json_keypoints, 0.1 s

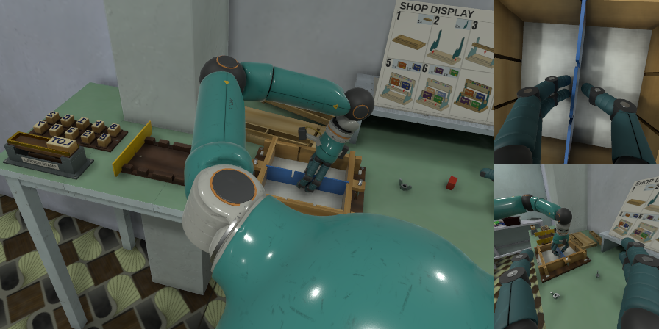R 455 -165 248, 35 93 -7, 94 -35 -1, 126, tips 0 -75 146, 12 74 147, -12 74 147. L 465 198 36, -18 31 -93, 97 21 -11, 16, tips 0 16 145, 12 -16 147, -12 -18 147. Base. Camera -292 57 691, 72 29 -63, 40 -91 5
{"right": {"points": [413.2, -277.0, 255.9, 386.9, -139.3, 248.1, 523.6, -190.6, 247.1], "thumb": [0.0, -74.9, 145.6], "index": [11.5, 73.6, 146.7], "middle": [-11.5, 73.6, 146.7]}, "left": {"points": [486.2, 160.5, 148.0, 482.3, 201.5, 33.9, 447.7, 193.9, 37.9], "thumb": [0.0, 15.6, 145.2], "index": [11.5, -15.9, 146.8], "middle": [-11.5, -18.3, 146.7]}, "base": [0.0, 0.0, 0.000]}

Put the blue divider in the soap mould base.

{"right": {"points": [413.6, -276.9, 255.8, 387.2, -139.1, 248.0, 524.0, -190.5, 246.9]}, "left": {"points": [485.8, 161.3, 150.0, 484.2, 202.9, 35.6, 444.9, 194.3, 40.2], "thumb": [0.0, 19.6, 146.2], "index": [11.5, -15.7, 146.9], "middle": [-11.5, -20.3, 147.7]}, "base": [-0.2, 0.1, 0.000]}
